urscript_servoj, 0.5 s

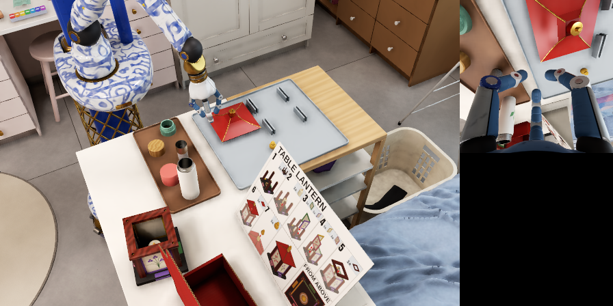R joints -36 30 -1 109 0 30 -9, 456 281 137, 16 10 -98, 70 69 18, 35, tips 0 -26 147, 22 12 146, -22 13 146. Torso joints 591. Base. Camera 1492 -87 1195, -61 25 -75, 43 90 -4
servoj([-0.6368, 0.5193, -0.0196, 1.9098, 0.0038, 0.5241, -0.1621])
rq_move(192)
set_thumb([0.000, -0.026, 0.147])
set_index([0.022, 0.012, 0.146])
set_middle([-0.022, 0.013, 0.146])
set_torso([0.591])
set_base([0.000, 0.000, 0.0000])

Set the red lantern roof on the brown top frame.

servoj([-0.8302, 0.6905, -0.0350, 1.6229, 0.0303, 0.8030, 0.0037])
rq_move(191)
set_base([0.000, 0.000, -0.0002])
